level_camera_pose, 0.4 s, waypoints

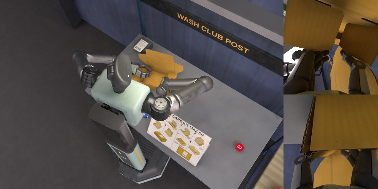R 27 1797 980, 31 69 65, -91 3 40, 56, tips 0 -30 145, 23 70 147, 0 44 148, -23 36 147. L -151 1776 1058, 89 24 -40, 35 21 91, 30, tips 0 37 149, 23 -8 147, 0 -11 146, -23 -11 147. Base. Camera 1864, -10 89 44, 99 11 0
R507949495531569565409503540056t500500500i500500500m500500500r500500500 L462944514589524460535521591030t500500500i500500500m500500500r500500500 B500500500

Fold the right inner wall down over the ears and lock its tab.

R507951496531569565409503540060t500491499m500497501 L462945515589523461535520591031t500501499
